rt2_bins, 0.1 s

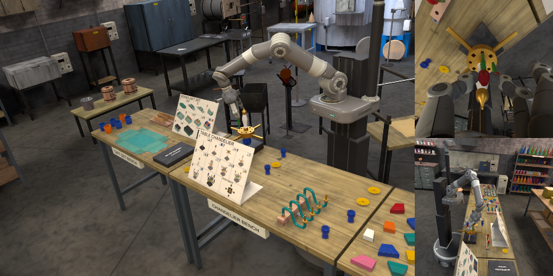R 462 -381 1124, -24 11 -97, -56 -83 4, 16, tips 0 -21 175, 30 94 176, 0 19 177, -30 95 176. Base. Camera 1508 1206 1958, -40 -79 -46, -85 51 -14

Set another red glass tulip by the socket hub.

0 128 128 127 127 129 128 252 128 128 128 128 128 128 128 128 128 128 128 128 128 128 128
